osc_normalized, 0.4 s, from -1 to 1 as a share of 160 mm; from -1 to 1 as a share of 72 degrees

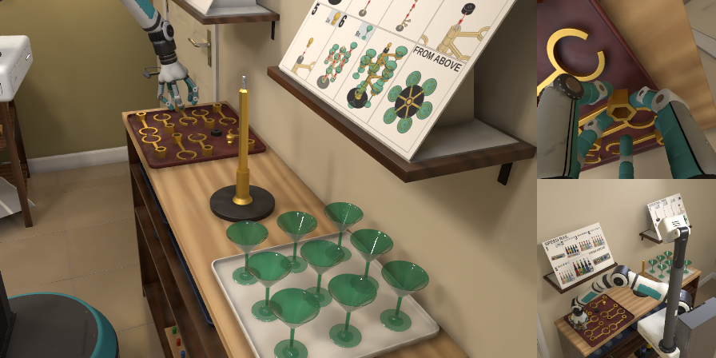R 591 404 911, 23 -7 -97, 96 19 21, 69, tips 0 -39 146, 19 -8 148, 26 36 146, -27 36 146, -22 -8 149. Base. Camera 468 -1360 1587, 22 85 -49, 97 -23 4

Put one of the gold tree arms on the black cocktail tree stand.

[0.002, 0.001, 0.099, 0.000, 0.000, 0.000, 0.12, 0.000, 0.000, 0.000, 0.000, 0.000, 0.000, 0.000, 0.000, 0.000, 0.000, 0.000, 0.000, 0.000, 0.000, 0.000, 0.000, 0.000, 0.000]
